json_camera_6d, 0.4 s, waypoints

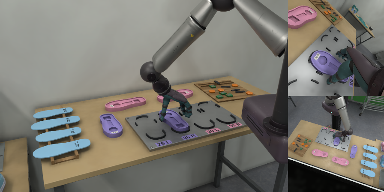R 123 80 1105, 1 92 39, 92 -16 36, 94, tips 15 -7 124, 21 102 126, 4 101 126, -13 101 122, -28 100 104. Base. Camera 555, -1 -92 -40
{"arm": {"position": [0.123, 0.080, 1.105], "rotation": [-0.395, -0.357, 0.846, 0.919, -0.161, 0.361], "gripper": 0.094, "thumb": [0.015, -0.007, 0.124], "index": [0.021, 0.102, 0.126], "middle": [0.004, 0.101, 0.126], "ring": [-0.013, 0.101, 0.122], "little": [-0.028, 0.100, 0.104]}, "base": [0.000, 0.000, 0.000]}

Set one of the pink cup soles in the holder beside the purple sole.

{"arm": {"position": [0.130, 0.030, 1.166], "rotation": [-0.746, -0.252, 0.616, 0.665, -0.303, 0.682], "gripper": 0.094, "thumb": [0.015, -0.008, 0.125], "index": [0.021, 0.102, 0.126], "middle": [0.004, 0.102, 0.125], "ring": [-0.013, 0.101, 0.121], "little": [-0.028, 0.101, 0.104]}, "base": [0.000, 0.000, 0.000]}
